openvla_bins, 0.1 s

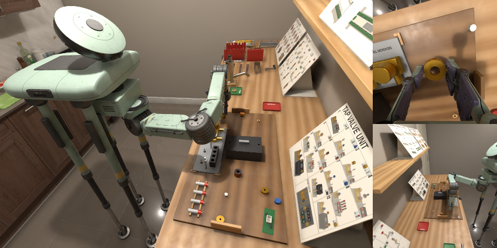R 194 -56 1134, 13 79 60, 48 -58 66, 43. Base. Camera 727, -12 -79 -60

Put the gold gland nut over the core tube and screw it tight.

120 127 109 125 107 112 78 128 128 128
